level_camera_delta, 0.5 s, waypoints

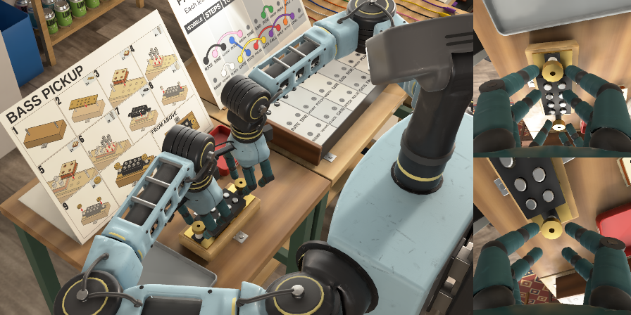R 37 941 818, 5 100 3, -50 0 87, 30, tips 19 -23 131, 19 23 131, -19 21 130, -19 -21 130. L -48 941 712, 9 99 10, -73 0 68, 31, tips 18 23 131, 19 -24 131, -19 -22 131, -19 22 131. Base. Camera 1016, 1 73 68, 100 -1 0

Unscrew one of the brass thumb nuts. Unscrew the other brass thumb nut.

R497499479499651495499t500500500i500500500m500501500r500498500 L503500480499651505501t500500500i500500500m500499500r500500500 B500500500
